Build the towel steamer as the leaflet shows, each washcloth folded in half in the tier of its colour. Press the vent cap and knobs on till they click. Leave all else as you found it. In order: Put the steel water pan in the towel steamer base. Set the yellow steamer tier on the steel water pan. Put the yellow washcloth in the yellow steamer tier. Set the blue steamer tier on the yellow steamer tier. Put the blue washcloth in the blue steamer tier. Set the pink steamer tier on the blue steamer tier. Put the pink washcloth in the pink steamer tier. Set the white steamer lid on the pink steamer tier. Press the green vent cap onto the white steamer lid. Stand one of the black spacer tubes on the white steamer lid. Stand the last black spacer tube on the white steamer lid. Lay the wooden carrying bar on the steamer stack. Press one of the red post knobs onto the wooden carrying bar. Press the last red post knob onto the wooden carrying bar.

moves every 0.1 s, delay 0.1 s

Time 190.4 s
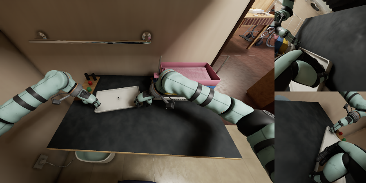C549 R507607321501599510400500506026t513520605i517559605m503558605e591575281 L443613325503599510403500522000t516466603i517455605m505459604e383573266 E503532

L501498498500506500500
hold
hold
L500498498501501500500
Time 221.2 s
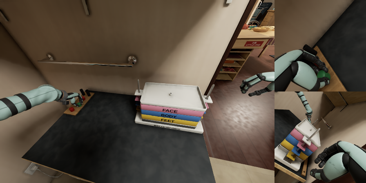C540 R605571325468594513416465542014t513526605i518553605m503553605e621559245 L399614363500600500476500403011t512474604i522454604m503445606e376549271 E514524

L500494499t506472487i496513494m501516493
L500486498t503474487i499512495
L503475496t505476486i500518491m500506498
L507466494t500509505i502495503m500494505
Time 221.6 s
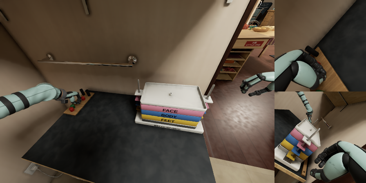C540 R605571325468594513416465542014t513526605i518553605m503553605e621559245 L399610362500600500476500403000t512461600i516456603m504458600e376548271 E514524

L506475495t501505504i502499502m500498504
Lt501503504i501500502m500499504
L500498499t500498501i500503500m500503501
Lt501495499i500504499m500501500
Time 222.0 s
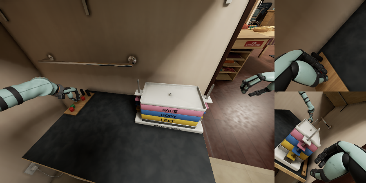C540 R605571325468594513416465542014t513526605i518553605m503553605e621559245 L401602361500600500476500403000t513466604i518455606m503455605e375543269 E514524

Lt503479491i499514494m501507496
Lt504470483i498521489m501510494
L499498498500502500500t503478488i497514492m500506496
L497499498500506500500t501502498i497498499m500492500
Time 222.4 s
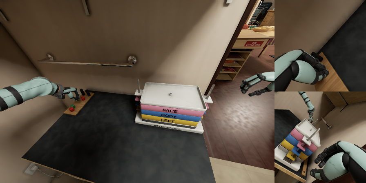C540 R605571325468594513416465542014t513526605i518553605m503553605e621559245 L401602361500600500475500403000t513458602i519461604m505458604e375543269 E514524

L495500498500510500500t500524502i500479502m498481501
L493500498500513500500t500529503i500476503
L492499498500515500500i501479502m499483502
L492499497500516500500i500489500
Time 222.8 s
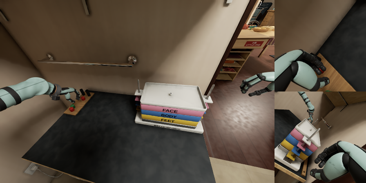C540 R605571325468594513416465542014t513526605i518553605m503553605e621559245 L398603361500600500460500408023t512478604i519442606m503441605e375544269 E514524

L492499497501516500500i499496500m500495500
L492500497500516500500
L492500497500516500500t501500500i499500499m500500499
L492500497500516500500
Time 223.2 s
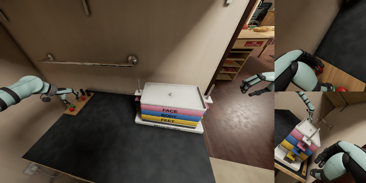C540 R605571325468594513416465542014t513526605i518553605m503553605e621559245 L395603360500600500439500421039t512486604i518435606m503435605e375548270 E514524

L492500497500516500500
L492500497500516501500
L493500497500515501500
L494501497500515500500
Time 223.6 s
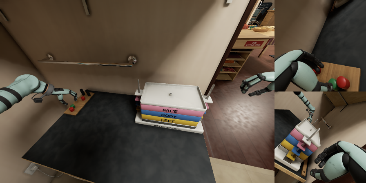C540 R605571325468594513416465542014t513526605i518553605m503553605e621559245 L391604359500600500421500438038t513486604i518435605m503435605e377554274 E514524

L495502498500515500500
L497502499500515501500
L498503499500516501500
L499505498500516501500
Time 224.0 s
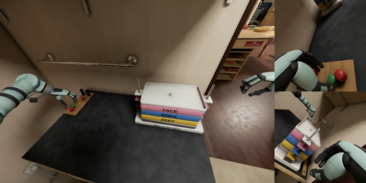C540 R605571325468594513416465542014t513526605i518553605m503553605e621559245 L389606359500600500409500458038t513486604i518435605m503435605e382558280 E514524

L501510498500513500500e521514520
L501514498500509500500e520514518
L501515498500505501500e514510513
L501511498500502501500e509505508
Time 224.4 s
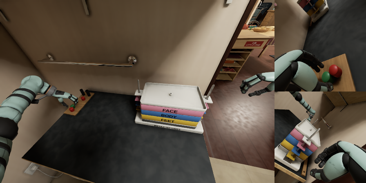C540 R605571325468594513416465542014t513526605i518553605m503553605e621559245 L389612359501600500403501475038t513486604i518435605m503435605e389563287 E514524

L501506498e506503505
Le504501504
hold
hold
hold
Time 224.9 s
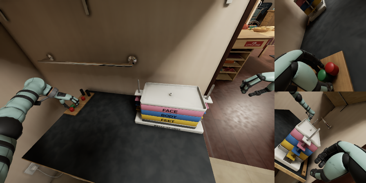C540 R605571325468594513416465542014t513526605i518553605m503553605e621559245 L389614359500600500403500476038t513486604i518435605m503435605e391565289 E514524

hold
hold
L501498497
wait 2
Lt500499500m500501500
Lt500495500i500504500m500504500
hold
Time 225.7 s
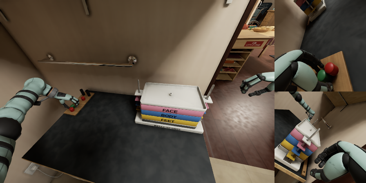C540 R605571325468594513416465542014t513526605i518553605m503553605e621559245 L389614359500600500403500476037t513486604i518435605m503436605e391565288 E514524

Lm500504500
Lt500496500i500503500m500504500
Lt500496500i500503500m500504500
Li500503500m500504500
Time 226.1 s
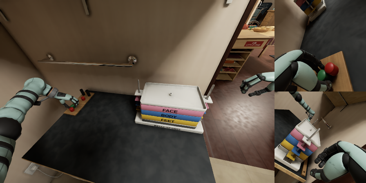C540 R605571325468594513416465542014t513526605i518553605m503553605e621559245 L389614359500600500403500476028t513481604i518439605m503440605e391565288 E514524

Lt500496500i500503500m500504500
Lt500496500i500503500m500504500
Li500503500m500504500
Lt499501500i500503500m500499500
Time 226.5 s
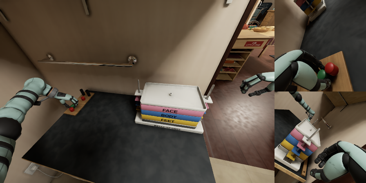C540 R605571325468594513416465542014t513526605i518553605m503553605e621559245 L389614359500600500403500476021t513477605i518443605m503444605e391565288 E514524

Li500503501
Li500503501
Lt500497499i500499500m500501500
Lt501493499i499502499m500503500
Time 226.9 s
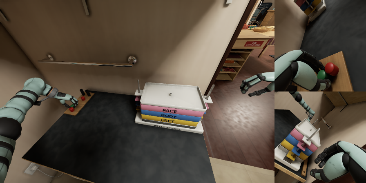C540 R605571325468594513416465542014t513526605i518553605m503553605e621559245 L389614359500600500403500476021t512478605i518446606m503444605e391565288 E514524

Li499501499
Li500503499
Lt500494499i500504499m501503499
Lt500493498
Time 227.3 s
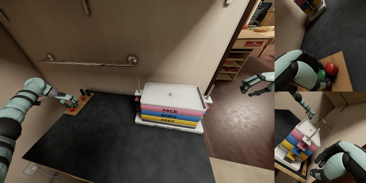C540 R605571325468594513416465542014t513526605i518553605m503553605e621559245 L389614359500600500403500476018t513476605i517445605m503445606e391565288 E514524

hold
Lt500492498i500505499m500504499
hold
Lt500492498m500505498
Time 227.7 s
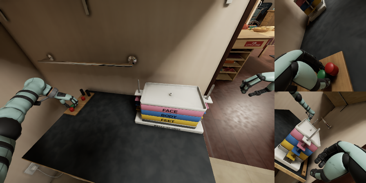C540 R605571325468594513416465542014t513526605i518553605m503553605e621559245 L389614359500600500403500476018t513476604i518446605m503445606e391565288 E514524

hold
Lt500491498i499505498
hold
L501495498
L501490498t500490498
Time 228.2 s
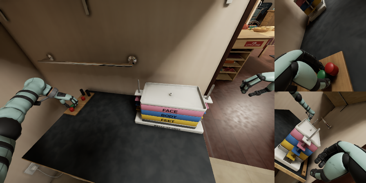C540 R605571325468594513416465542014t513526605i518553605m503553605e621559245 L389614359500600500403500476017t513476605i518446605m503446605e391565288 E514524

L500488498t500489497
L500488499i500505499
L501489499
L501489498
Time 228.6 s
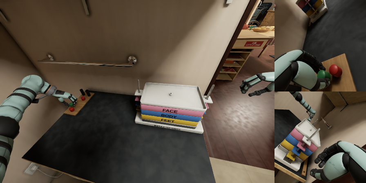C540 R605571325468594513416465542014t513526605i518553605m503553605e621559245 L389610359500600500403500476017t513476605i518446605m503445605e390563288 E514524

L500491498i500506498m500505498
hold
hold
L505492496500498500500t500489497
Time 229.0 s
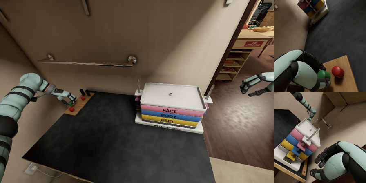C540 R605571325468594513416465542014t513526605i518553605m503553605e621559245 L389608359500600500403500476017t513476605i518446605m503445605e390562288 E514524

L511485493500497500500
L517477489500496499500
L522473487500495499500
L527475486500495499500
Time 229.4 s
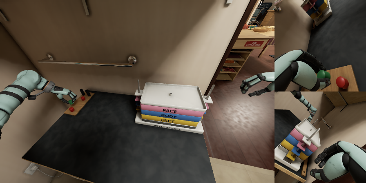C540 R605571325468594513416465542014t513526605i518553605m503553605e621559245 L394601357500600500404500471017t512476605i518447605m503445605e384560282 E514524

L531478487500495499500
L533481487500495499500
L533483487500496499500
L534484487500496499500
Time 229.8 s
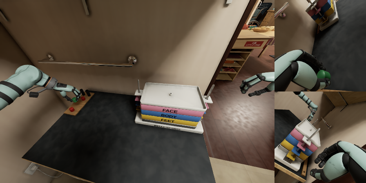C540 R605571325468594513416465542014t513526605i518553605m503553605e621559245 L407592351500600500407500464017t512476605i518447605m503445605e377554274 E514524

L534484487500496499500
L534483487500496499500
L533483487500496499500
L533483487500496499500
